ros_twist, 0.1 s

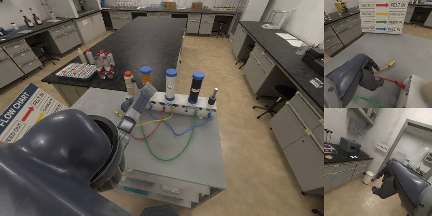R 198 -541 261, -11 -53 -84, -56 -66 50, 15, tips 15 26 124, 15 69 126, 7 43 74, -10 40 66, -22 39 59. L 402 592 95, 19 51 -84, 97 -23 8, 15, tips 14 -26 124, 15 -69 125, 6 -43 74, -10 -40 66, -21 -39 60. Base. Head 39 46. Camera 95 51 692, 54 44 -72, 63 -78 0

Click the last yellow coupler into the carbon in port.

right_twist: {linear: {x: 0.000, y: 0.000, z: 0.000}, angular: {x: 0.00, y: 0.00, z: 0.00}}
right_gripper: {position: 0.016}
right_thumb: {thumb_x: 0.000, thumb_y: 0.000, thumb_z: 0.000}
right_index: {index_x: 0.000, index_y: 0.000, index_z: 0.000}
right_middle: {middle_x: 0.000, middle_y: 0.000, middle_z: 0.000}
right_ring: {ring_x: 0.000, ring_y: 0.000, ring_z: 0.000}
right_little: {little_x: 0.000, little_y: 0.000, little_z: 0.000}
left_twist: {linear: {x: -0.125, y: 0.175, z: -0.024}, angular: {x: 0.01, y: 0.21, z: 0.37}}
left_gripper: {position: 0.016}
left_thumb: {thumb_x: 0.000, thumb_y: 0.000, thumb_z: 0.000}
left_index: {index_x: 0.000, index_y: 0.000, index_z: 0.000}
left_middle: {middle_x: 0.000, middle_y: 0.000, middle_z: 0.000}
left_ring: {ring_x: 0.000, ring_y: 0.000, ring_z: 0.000}
left_little: {little_x: 0.000, little_y: 0.000, little_z: 0.000}
cmd_vel: {linear: {x: 0.000, y: 0.000}, angular: {z: 0.00}}
head: {pan: 0.00, tilt: 0.00}
